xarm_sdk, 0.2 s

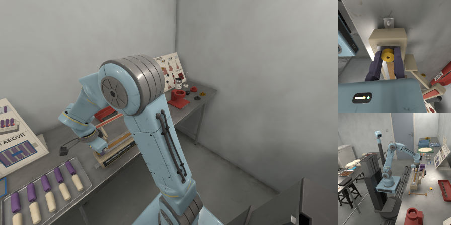R 458 99 78, 0 0 -100, 98 20 0, 26. Base. Camera -1 121 550, 53 -58 -62, -74 -68 0
arm.set_servo_cartesian([457.6, 98.5, 77.6, 179.9, 0.0, 101.6])
arm.set_gripper_position(311)
base.move(0.0, 0.0, 0.0)

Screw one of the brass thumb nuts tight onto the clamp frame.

arm.set_servo_cartesian([457.2, 92.1, 79.6, 179.7, -0.2, 74.5])
arm.set_gripper_position(0)
